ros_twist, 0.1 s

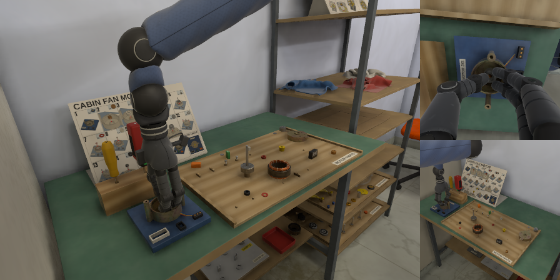R 716 79 61, 2 0 -100, -100 -3 -2, 5, tips 0 -14 175, 15 14 177, -15 14 177. Base. Camera 193 267 445, 78 -50 -39, -56 -82 -7

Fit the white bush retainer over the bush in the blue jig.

twist: {linear: {x: -0.001, y: -0.005, z: -0.016}, angular: {x: 0.00, y: 0.00, z: 0.00}}
gripper: {position: 0.000}
thumb: {thumb_x: 0.000, thumb_y: 0.000, thumb_z: 0.000}
index: {index_x: 0.000, index_y: 0.000, index_z: 0.000}
middle: {middle_x: 0.000, middle_y: 0.000, middle_z: 0.000}
cmd_vel: {linear: {x: 0.000, y: 0.000}, angular: {z: 0.00}}
